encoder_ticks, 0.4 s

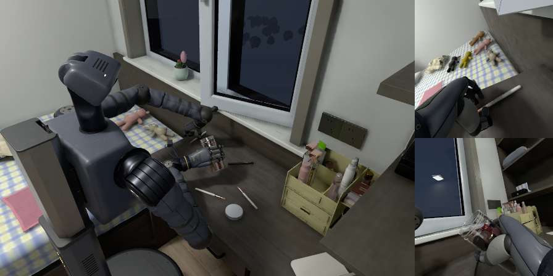R joints 20 13 -64 110 107 94 -63, 516 -71 128, 94 -1 -34, 22 -73 64, 35, tips 15 22 125, 20 81 127, 4 63 125, -12 74 121, -28 82 109. L joints 87 12 -114 60 74 -95 148, 632 180 20, 11 1 -99, 8 -100 0, 10, tips 18 -29 106, 18 -65 108, 6 -43 74, -10 -40 66, -22 -39 59. Torso joints 605. Base. Camera -226 -704 880, 60 55 -57, 68 -74 0
2278,2197,1319,3295,3264,3123,1335,35,15,22,125,20,81,127,4,63,125,-12,74,121,-28,82,109,3036,2179,754,2736,2886,971,3736,10,18,-29,106,18,-65,108,6,-43,74,-10,-40,66,-22,-39,59,605,0,0,2048

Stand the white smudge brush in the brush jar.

2278,2197,1319,3296,3264,3123,1333,20,14,53,118,20,71,127,4,53,122,-12,71,121,-28,75,110,3002,2165,751,2703,2869,994,3735,10,18,-29,106,18,-65,108,6,-43,74,-10,-40,65,-21,-39,60,605,0,0,2048
